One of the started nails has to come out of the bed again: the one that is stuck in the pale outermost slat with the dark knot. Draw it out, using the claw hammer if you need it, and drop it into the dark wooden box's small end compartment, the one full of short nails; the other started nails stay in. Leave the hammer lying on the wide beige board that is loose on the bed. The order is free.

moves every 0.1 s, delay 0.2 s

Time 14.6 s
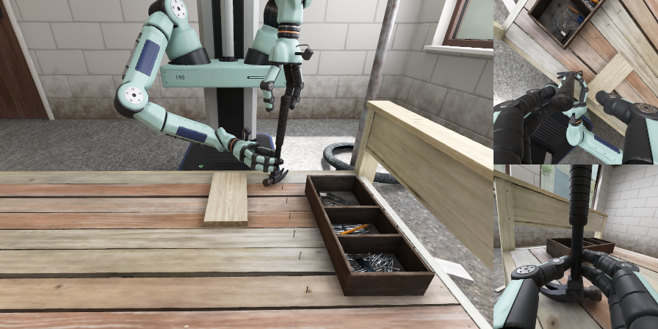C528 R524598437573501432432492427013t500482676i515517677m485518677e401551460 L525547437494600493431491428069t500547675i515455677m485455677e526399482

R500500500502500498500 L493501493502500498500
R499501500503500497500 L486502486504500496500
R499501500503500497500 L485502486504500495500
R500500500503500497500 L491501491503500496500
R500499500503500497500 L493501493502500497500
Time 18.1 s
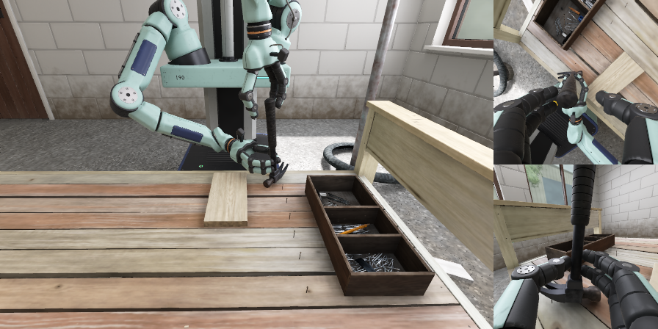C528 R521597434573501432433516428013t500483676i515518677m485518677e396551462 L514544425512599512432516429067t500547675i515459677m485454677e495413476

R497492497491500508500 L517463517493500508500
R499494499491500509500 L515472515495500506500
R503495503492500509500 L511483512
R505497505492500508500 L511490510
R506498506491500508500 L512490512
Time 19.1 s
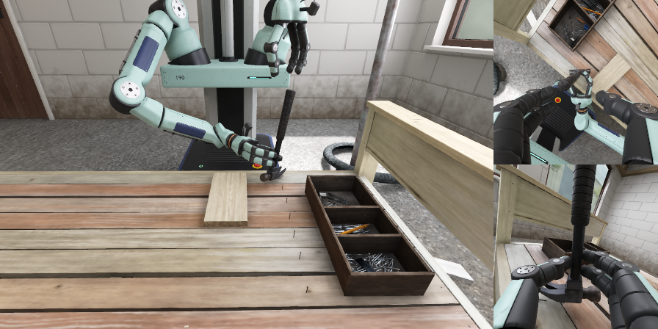C528 R523593436573501432435473429013t500483676i515518677m485518677e400547456 L528521440499600499431499428069t500547675i515455677m485454677e522390503

R503498503495500505500e507498497
L500500501
R501498500499500501500
hold
R500499500
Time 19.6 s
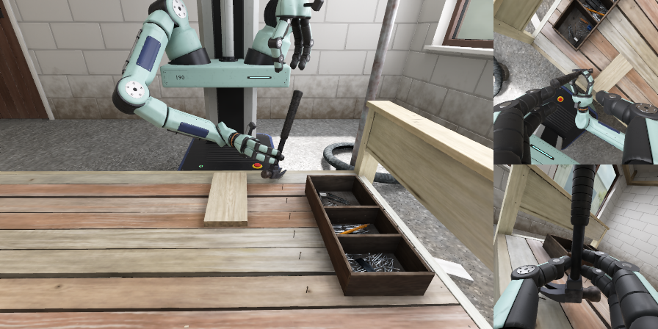C528 R525593438573502432438461432013t500482676i515518677m485517677e404546455 L530520443499600500431500428069t500547675i515455677m485454677e525388507

hold
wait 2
R499496500502501500500 Lt500496494i500504494m500504494
R497492499504503500500 Lt500493489i500507489m500507489
R493487498507505501500 Lt500491485i500509485m500509485
R490483497510506502500 L500500500t500490489i500509489m500509489
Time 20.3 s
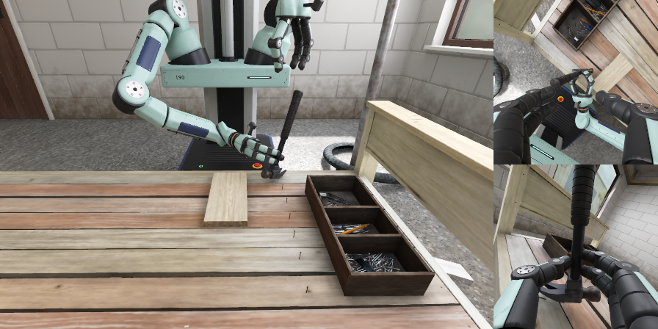C528 R525593438573503431438461432013t500482676i515518677m485517677e404546455 L530520443500600500431500428067t500546674i515456675m485456675e525388507

R488481496514508503500 L500503500500502500500i500509494m500509494
R487481496516509503500e486495501 L500507500500505500500t500495498i500510498m500510498
R486483495516509503500e492490495 L500513500500508500500t500497500i500511500m500510500
R485486495516509502500e498484489 L500519501500511500500t500497500i500511500m500511500
R486490495516510502500e503482486 L500524501500515500500t500494500i500505500m500505500
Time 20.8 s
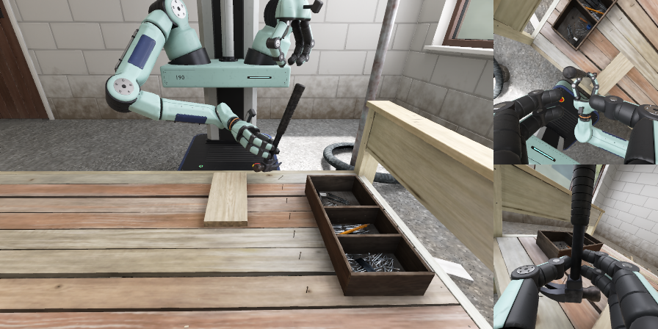C528 R519585436563522425431472433013t500482676i515518677m485517677e397544456 L530521443500600500428500430038t500532659i515471660m485471660e525389505

R486492495516510503500e505481486 L500527501499517500500t500493500i500504500m500505500
R486495495516510503500e505479485 L501530501499518500500t500491500
R486497494517510503500e506475484 L501530501499518500500t500496500
R486499493517510503500e505477486 L500530500499518501500t500496500
R486500493516510504500e501485492 L500530501500518501500t500501499i500501499m500501499
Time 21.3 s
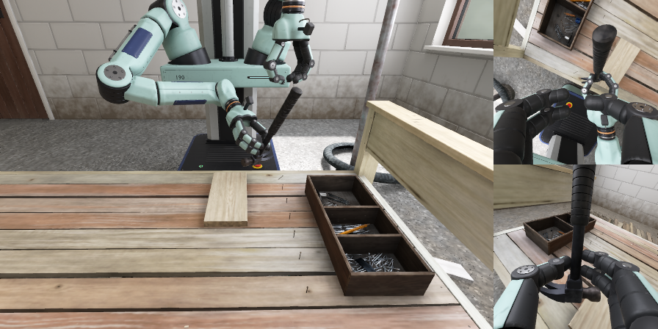C528 R511581433548548427421487440013t500482676i515518677m485517677e397534449 L530535443500600500412501452020t500524659i515481660m485481660e526393494

R486502493516510504500 L500530501500518500500t500498499i500503499m500503499
R486504493516510503500e499484493 L500529501499518500500t500501500i500501500m500500499
R485506493517510503500e501473488 L501530501499518501500t500498500i500499500m500499500
R486506493516510503500e500475489 L501530501500518501500t500499501
R486507493516510503500e498484494 L500530501500518500500
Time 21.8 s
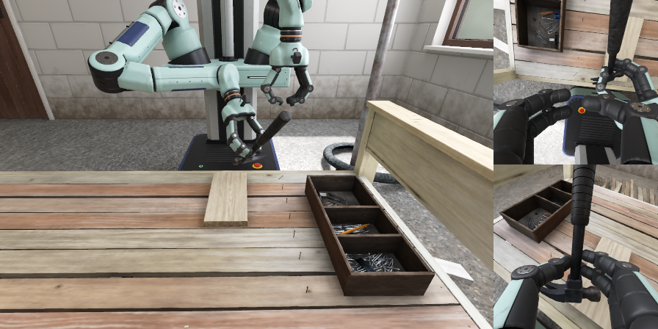C528 R503583430532572438412498453013t500482676i515518677m485517677e397525444 L530551443501600500401501485014t500521658i515484659m485484660e528400479

R485509493517510503500 L500529501499518500500
R485510492517510503500 L501530501499518501500
R486511492516509503500 L501530501500519501500
R486512493516509503500e498494499 L500530501500518500500
R485511493517510503500e498497500 L500530501499518500500
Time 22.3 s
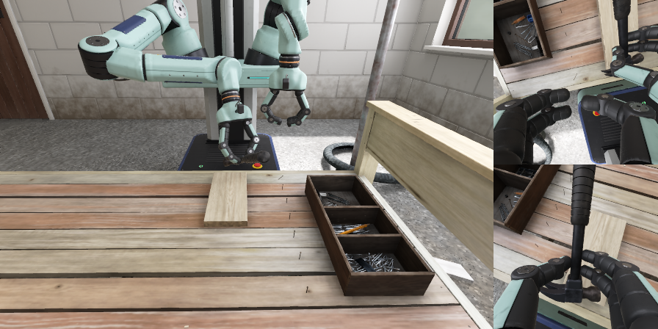C528 R495589426517589459405504470013t500482676i515518677m485518677e396516441 L531568444500600500402500519015t500520659i515482660m485482660e531412465

R485512493517510503500e499498500 L500530501499518500500
R485513492516509503500 L501530501500517500500
R486513493515508503500 L500530501500515500500
R488513494513507503500 L500531501500512501500
R491512496509506502500e504507501 L500531500499508501500
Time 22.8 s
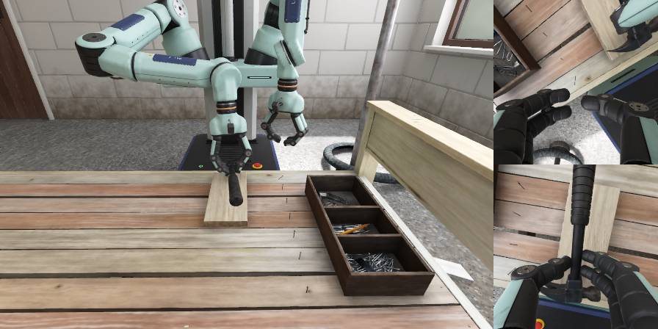C528 R487597423506599486401504488013t500482676i515518677m485518677e395514440 L531584444500600500414500550015t500520659i515482660m485482660e531426453

R494512497506504501500e503509502 L501531500499505500500
R497510499 L500527500
R499508499 L500523501
R500505500 L500516500
R500503500 L500510500500500500500
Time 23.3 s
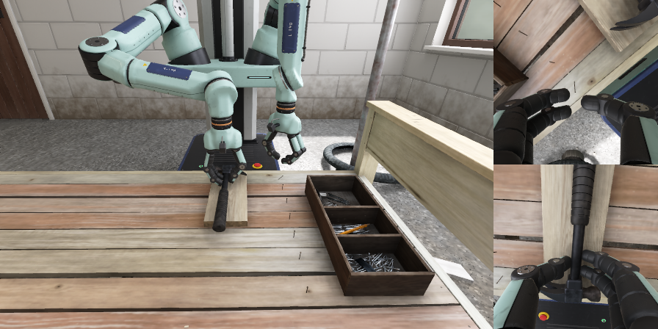C528 R483605421502600501400502498013t500482676i515518677m485518677e397517441 L531601444500600500421500562015t500520659i515482660m485482660e529442443

L500504500
hold
hold
hold
R500499500
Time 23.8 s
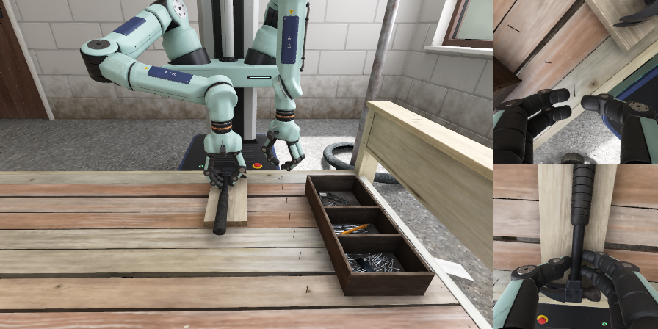C528 R483607421502600501400502498013t500482676i515518677m485518677e397518441 L531606444500600500421500562015t500520659i515482660m485482660e528447441

R500501500
R500502501
R500498500
hold
hold
hold
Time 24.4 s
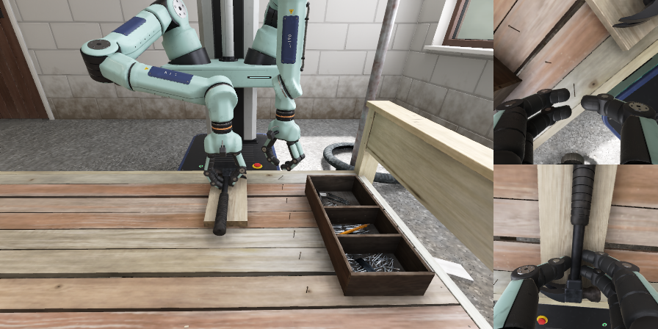C528 R483607421502600501400502498013t500482676i515518677m485517677e397518441 L531606444500600500421500562015t500520659i515482660m485482660e528447441

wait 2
R500500500t500518492i500483493m500485494
Rt500508497i500492497m500493497
Rt500499500i500500501m500500501
Ri500501500m500501500
Ri500501500
Rt500500499m500501499
Rt500499500i500502500m500502500
Rt500494500i500506500m500506500
Rt500489500i500511500m500509500
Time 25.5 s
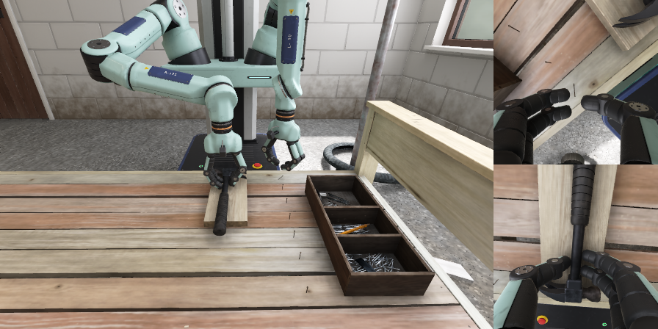C528 R483607421502600501400502498017t500480676i515520677m485520677e397518441 L531606444500600500421500562015t500520659i515482660m485482660e528447441

Rt500491500i500512500m500509500
Rt500496500i500510501m500508501
Ri500507501
Rm500504501
hold
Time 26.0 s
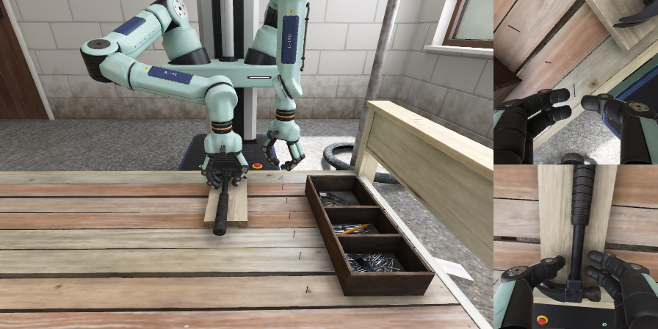C528 R483607421502600501400502498038t500470676i515531677m485530677e397518441 L531606444500600500421500562015t500520659i515482660m485482660e528447441

Rt500499501i500505501m500503501
Ri500498500m500498500
Ri500496500m500497500
hold
Rt500501499i500499500m500499500
Rt500507498i500497499m500496499
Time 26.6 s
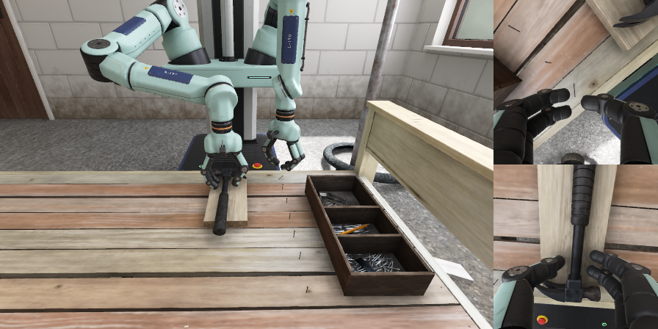C528 R483607421502600501400502498040t500469677i515533678m485531678e397518441 L531606444500600500421500562015t500520659i515482660m485482660e528447441

Rt500512496i500494498m500492498
Rt500510497
Rt500494501i500500501m500502501
Rt500491503
hold
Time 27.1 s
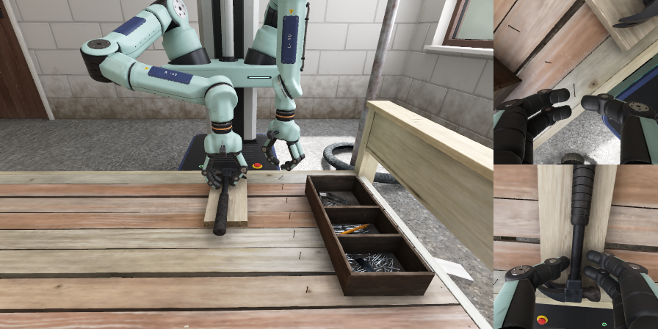C528 R483607421502600501400502498023t500479674i515526676m485524676e397518441 L531606444500600500421500562015t500520659i515482660m485482660e528447441

Rt500497501
Ri500501501
R500499500m500502501 L500501500
R500496500m500502501 L500502500
R500491501 L501504499
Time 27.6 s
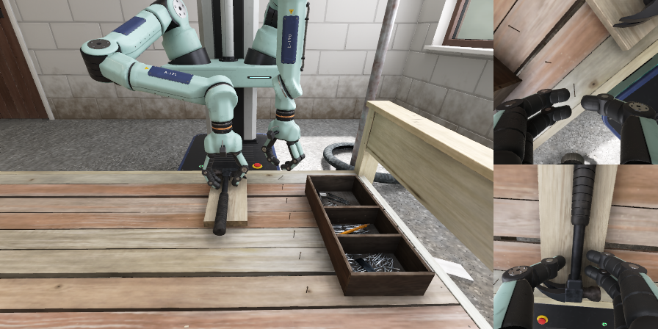C528 R483607421502600501400502498035t500470677i515528678m485527678e397518441 L531606444500600500421500562015t500520659i515482660m485482660e528447441

R500486501 L502507499500499500500
R499481501m500500499e499487496 L502509499
R497477502e495485497 L502510498
R492474506e490482498 L502511498500499500500
R486474509e484480500 L502511499
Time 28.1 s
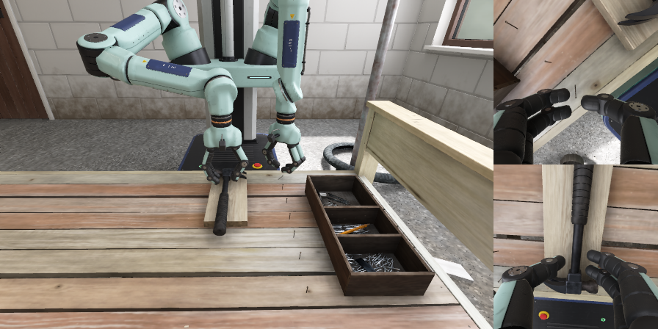C528 R483601421502600501400502498036t500470677i515529678m485529678e396514440 L531609444500600500421500561015t500520659i515482660m485482660e529450440

R479474515e478479503 L501509500
R473474520e471478507 L500508500
R470474523501500501500e469477509 L500506500
R469474523e469477511 L500505500
R472476521 L500504500
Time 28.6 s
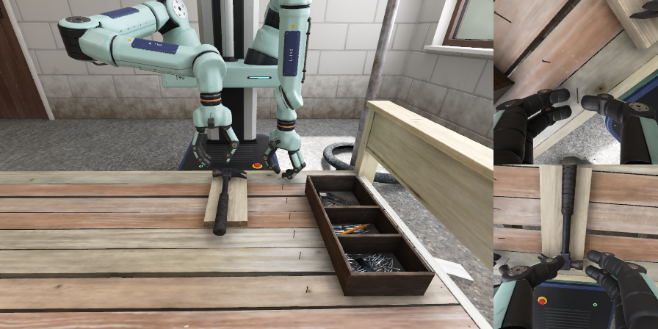C528 R474587428503600500400503498036t500470677i515529678m485529678e385503441 L532614443500600500420500560015t500520659i515482660m485482660e529456438

R476480518 L500503500
R483486513
R489491508
R494495504
hold
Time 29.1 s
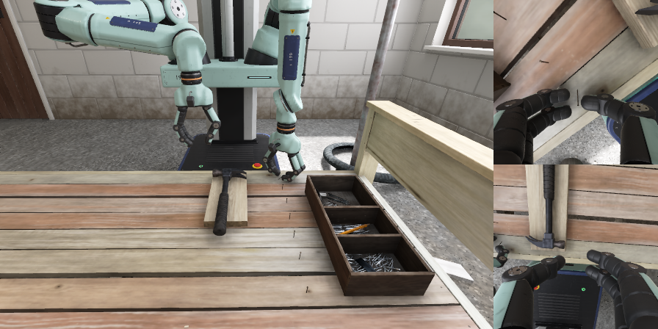C528 R460576437502600500400502498036t500470677i515529678m485529678e371492446 L532616443500600500420500560015t500520659i515482660m485482660e529458438

R500500501
hold
R500500500
Re498504501 L500501500
L500503500
L500503500
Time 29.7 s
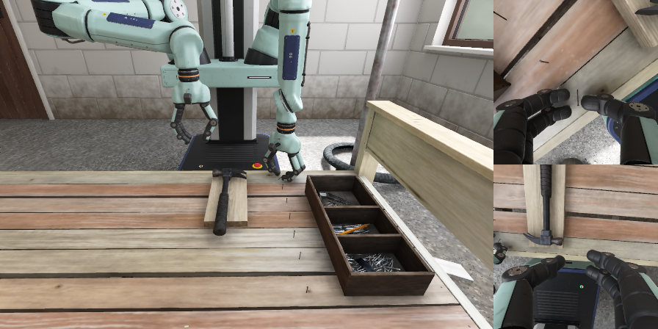C528 R458575438502600501400502498036t500470677i515529678m485529678e370490447 L532616443500600500420500560015t500520659i515482660m485482660e529458438

L500503500
L500503500
L500504500
L500504499
L500499500
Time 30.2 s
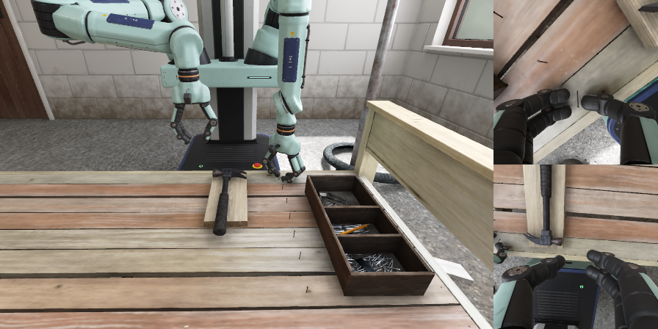C528 R458575438502600501400502498036t500470677i515529678m485529678e370491447 L532617443500600500420500560015t500520659i515482660m485482660e529459437

L500499500i500500501
hold
hold
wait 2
Lt500496500i500504500m500503501
L500501499t500495500i500505500m500504501
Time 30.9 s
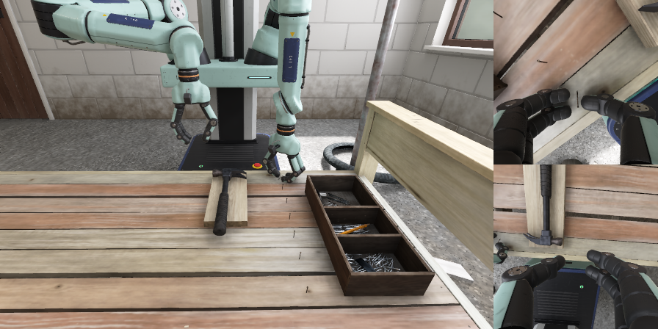C528 R458575438502600501400502498036t500470677i515529678m485529678e370491447 L532617443500600500420500560015t500520659i515482660m485482660e529459437

Lt500495500i500505500m500505500
L500501500t500496500i500505500m500505500
Lt500497500i500505500m500505500
Lt500496500i500505500m500505500
Lt500496500i500505500m500505500
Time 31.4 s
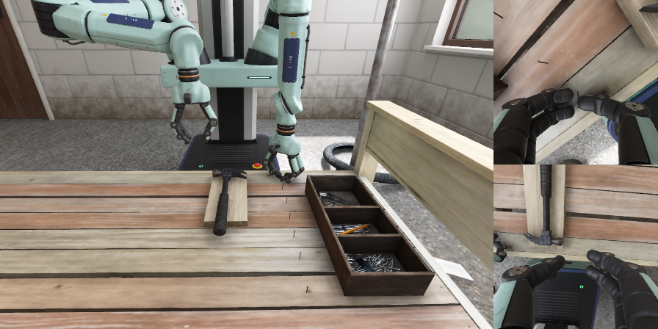C528 R458575438502600501400502498036t500470677i515529678m485529678e370491447 L532617443500600500420500560003t500514659i515488660m485488660e529459437

Lt500496500i500503500
Lt500500499m500501499
Lt500498499i500502499m500502499
hold
Lt500498499i500502499
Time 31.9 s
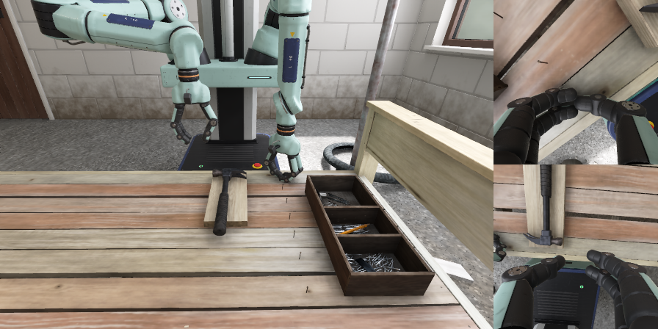C528 R458575438502600501400502498036t500470677i515529678m485529678e370491447 L532618443500600500420500560000t500510658i515493660m485493660e529459437

Lm500502499
hold
L500501500
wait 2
L500497500
L500493500
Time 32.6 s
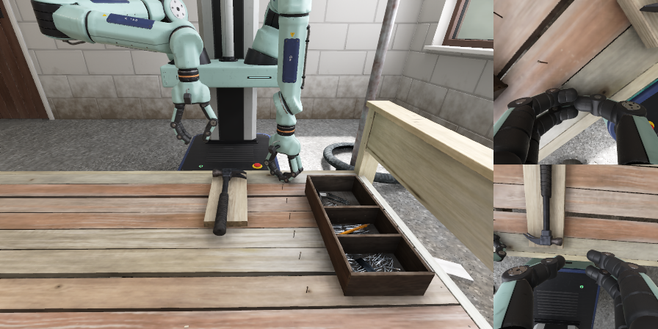C528 R458575438502600501400502498036t500470677i515529678m485529678e370491447 L532618443500600500420500560000t500509658i515494659m485493660e529459437

L500491500
L500490500
L500490501
L500491500
L500491500
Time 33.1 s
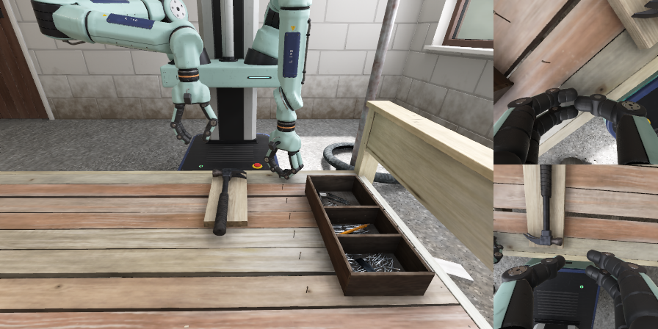C528 R458575438502600501400502498036t500470677i515529678m485529678e370491447 L532614443500600500420500560000t500509658i515494659m485493660e529456438

L500491500
hold
hold
L500500500
hold
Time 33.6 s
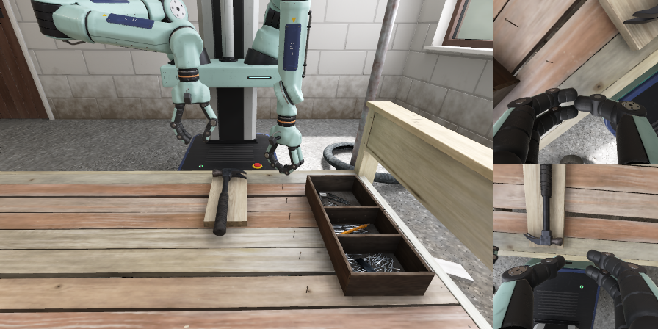C528 R458575438502600501400502498036t500470677i515529678m485529678e370491447 L532610443500600500420500561000t500509658i515494659m485493660e529452440

L500499500
L501496498
L502490495499499500500
L503482491498497501500
L504474488498496501500
L506468484498495501500
L507466479497495501500
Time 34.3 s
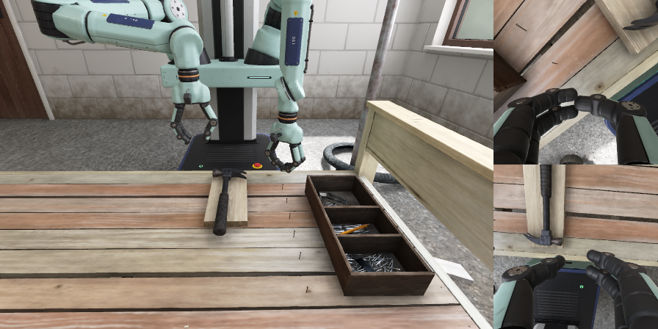C528 R458575438502600501400502498036t500470677i515529678m485529678e370491447 L533606441500600499419501559000t500509658i515494659m485493660e531447441

L510470473497494501500
L512478467496493501500
L514487459496492502500
L516494453495491502500
L518499450495490502500
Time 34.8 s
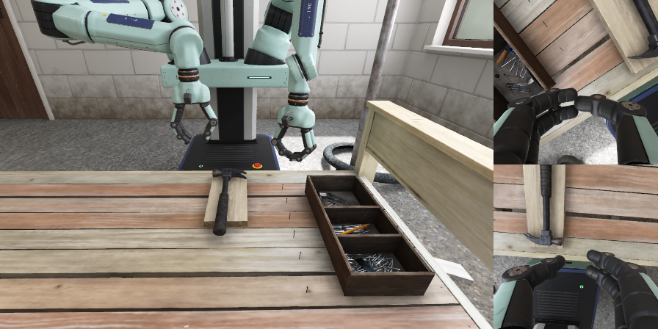C528 R458575438502600501400502498036t500470677i515529678m485529678e370491447 L538590428498600493413502550000t500509658i515494659m485493660e540433448

L517500449494490502500
L518500448494491502500
L518500448494491502500
L518500449494490502500
L517500449494490502500
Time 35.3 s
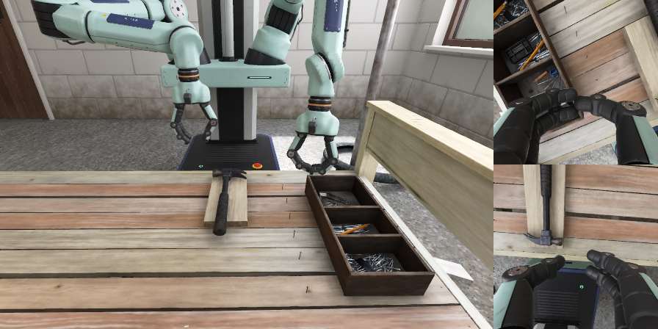C528 R458575438502600501400502498036t500470677i515529678m485529678e370491447 L548588402497599483406503534000t500509658i515494659m485493660e550438447

L517500449494491502500
L518500448494491501500
L518500448493490501500e508524492
L517500449493490502500e508527492
L517501450494491502500e506530492
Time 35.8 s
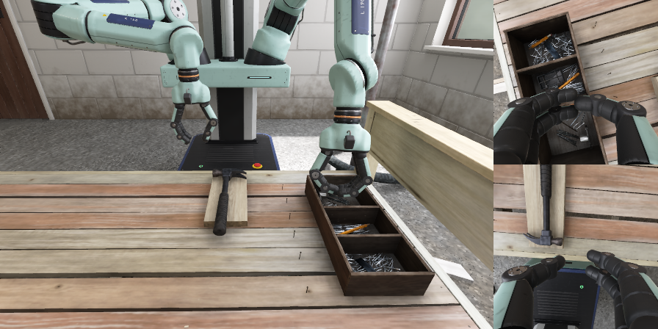C528 R458575438502600501400502498036t500470677i515529678m485529678e370491447 L558589374498596473401502516000t500509658i515494659m485493660e555448443

L516503453495492501500e502533491
L514508459495494501500e501535492
L511513467496496501500
L508519477497497500500
L505521486
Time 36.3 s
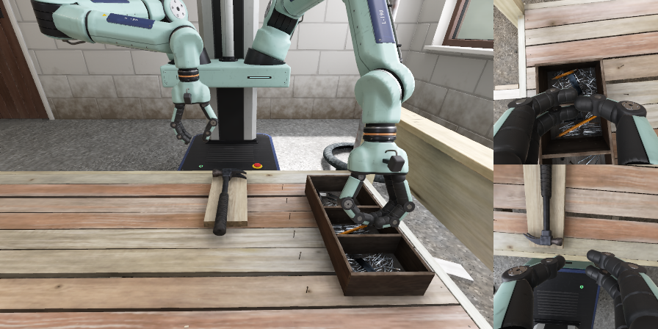C528 R458575438501600501400502498036t500470677i515529678m485529678e370491447 L568590349500594465400500501000t500509658i515494659m485493660e558465438

L502520493
L501517497
L500512499
L499508500i500501500m500503498
hold
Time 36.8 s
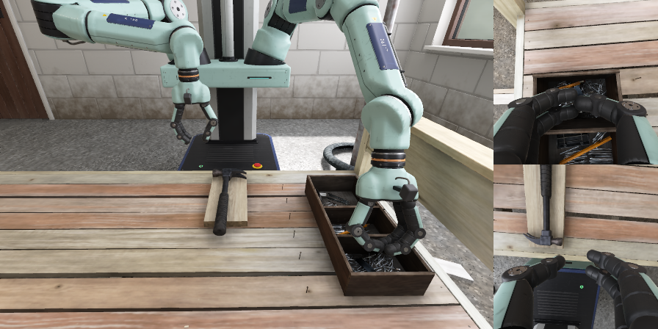C528 R458575438502600501400502498036t500470677i515529678m485529678e370491447 L570600341501593463400500498000t500509658i515494659m485493660e558481437

hold
hold
hold
Lm500502499
Lt500499500m500501500
Lt500501500i500499500m500499500
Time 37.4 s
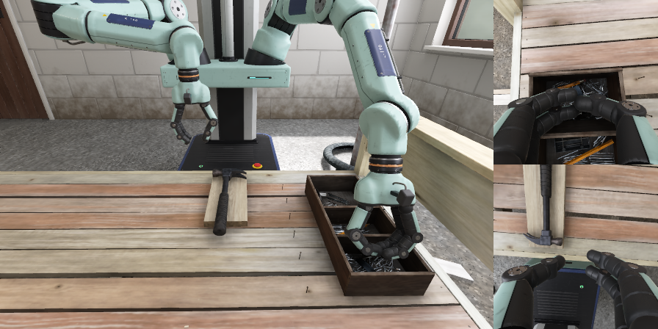C528 R458575438502600501400502498036t500470677i515529678m485529678e370491447 L570602341501593462400500498000t500509658i515494660m485493659e558483436

hold
Lt500502500i500498500m500498500
Lt500502500i500498500
Lt500505500i500494500m500495500
Lt500508500i500491500m500492500
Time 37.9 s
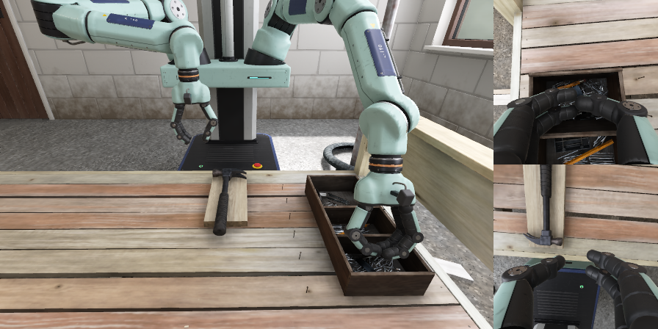C528 R458575438502600501400502498036t500470677i515529678m485529678e370491447 L570602341501593462400500498000t500511658i515492660m485492660e558483436

Lt500510500i500489500m500489500
hold
hold
hold
hold
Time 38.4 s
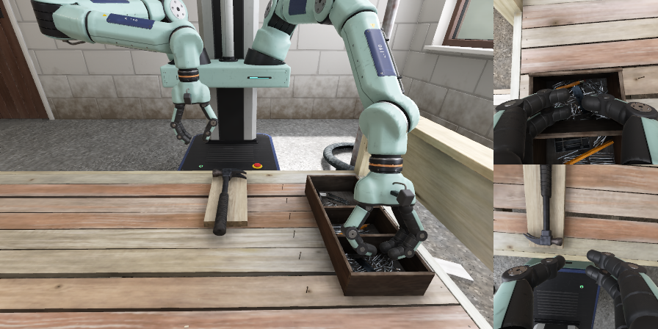C528 R458575438502600501400502498036t500470677i515529678m485529678e370491447 L570602341501593462400500498018t500521658i515481660m485481660e558483436

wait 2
L500497501t500501500i500498500m500498500
L500493503t500505500i500495500m500495500
L500485506t500507500i500492500m500492500
L500480509m500494500
L500472512
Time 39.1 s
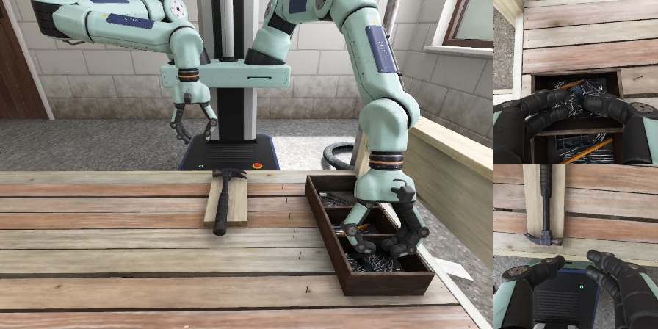C528 R458575438501600501400502498036t500470677i515529678m485529678e370491447 L570600342501593462400500498025t500525658i515477660m485477660e558481437

L499467517t500501501i500499500
L497461520
L496459523
L495462522
L496468520
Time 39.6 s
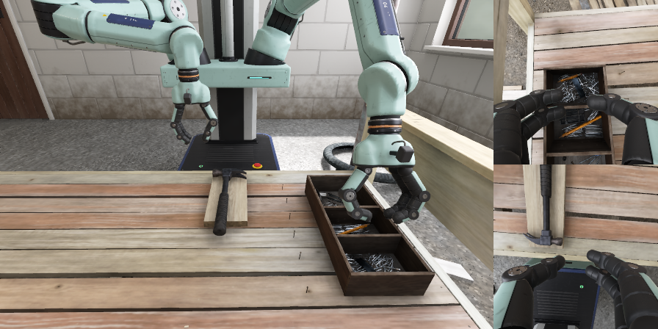C528 R458575438502600501400502498036t500470677i515529678m485529678e370491447 L569583351501592462400500498035t500529659i515472660m485472660e558460440

L497477514
L499485509
L498493504
hold
hold
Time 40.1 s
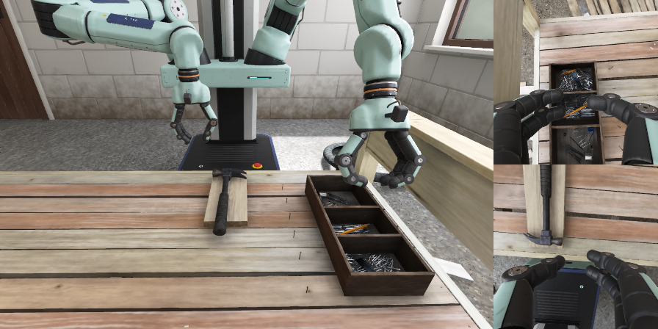C528 R458575438502600501400502498036t500470677i515529678m485529678e370491447 L567570358501592462400500498035t500529659i515472660m485472660e558442446

hold
hold
hold
hold
hold
